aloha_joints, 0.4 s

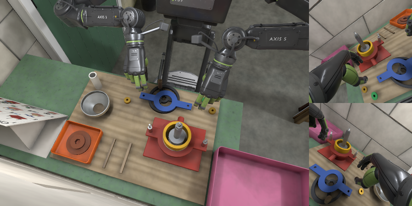R joints 59 50 -69 140 31 -81 77, 406 -98 177, 15 18 -97, 97 16 18, 31, tips 15 24 124, 24 70 125, 6 70 125, -10 40 66, -22 39 60. L joints 97 48 -105 134 48 -72 96, 412 112 172, 0 -13 -99, -100 4 -1, 46, tips 15 -16 125, 24 -77 125, 6 -77 126, -10 -41 66, -21 -39 59. Torso joints 456. Base. Camera 778 65 787, -43 -15 -89, -27 96 -3
[1.696, 0.841, -1.836, 2.344, 0.836, -1.251, 1.675, 0.48, 0.015, -0.016, 0.125, 0.024, -0.077, 0.125, 0.006, -0.077, 0.126, -0.010, -0.041, 0.066, -0.021, -0.039, 0.059, 1.032, 0.867, -1.205, 2.443, 0.542, -1.420, 1.336, 0.32, 0.015, 0.024, 0.124, 0.024, 0.070, 0.125, 0.006, 0.070, 0.125, -0.010, 0.040, 0.066, -0.022, 0.039, 0.060, 0.456, 0.000, 0.000, 0.000]

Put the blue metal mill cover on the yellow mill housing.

[1.492, 0.700, -1.917, 2.332, 0.557, -1.306, 1.895, 0.48, 0.015, -0.016, 0.125, 0.024, -0.078, 0.125, 0.006, -0.077, 0.126, -0.010, -0.041, 0.066, -0.021, -0.039, 0.059, 0.900, 0.899, -1.273, 2.394, 0.483, -1.432, 1.462, 0.32, 0.015, 0.024, 0.124, 0.024, 0.070, 0.125, 0.006, 0.070, 0.125, -0.010, 0.040, 0.066, -0.021, 0.039, 0.060, 0.454, 0.000, 0.000, 0.000]
